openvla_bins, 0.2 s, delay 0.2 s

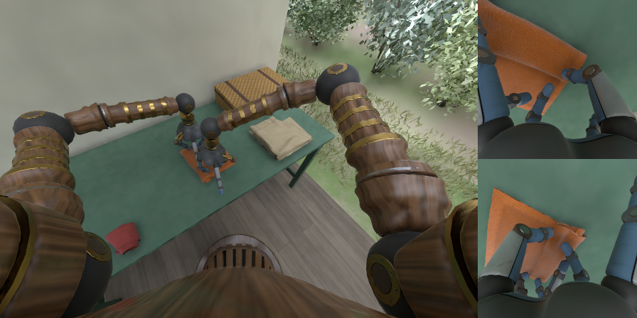R -137 49 818, -12 58 80, -92 24 -32, 29, tips 0 -24 179, 146 0 157, 0 24 179, -146 0 158. L -257 -69 898, -11 59 80, -92 25 -31, 28, tips 0 24 179, 146 0 158, 0 -24 179, -144 0 159. Base. Head 0 56. Camera 1553, 0 -55 -83

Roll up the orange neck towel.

122 130 124 132 138 122 51 128 128 128 128 128 128 128 128 128 128 128 128 122 131 124 132 136 123 51 128 128 128 128 128 128 128 128 128 128 128 128 128 128 128 128 128
